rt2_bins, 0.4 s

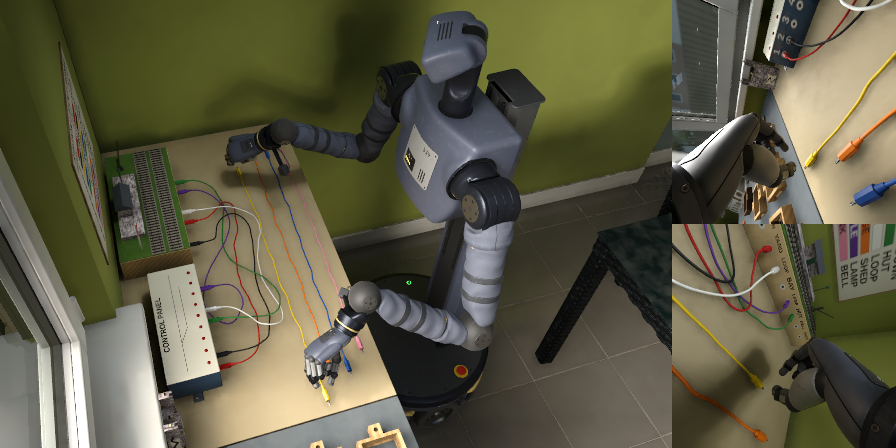R 469 -416 60, 3 -55 -84, 100 -2 5, 8, tips 15 31 124, 15 63 126, 6 43 74, -10 40 66, -22 39 60. L 497 338 60, 11 53 -84, -99 12 -6, 8, tips 15 -30 124, 15 -63 125, 7 -44 74, -10 -40 66, -21 -39 60. Base. Camera 798 962 1413, -29 -59 -76, -92 38 5

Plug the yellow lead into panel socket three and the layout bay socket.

0 127 127 128 129 128 124 235 128 128 128 128 128 128 128 128 128 128 128 128 128 128 128 124 133 127 127 128 131 234 128 128 128 128 128 128 128 128 128 128 128 128 128 128 128 128 128 128
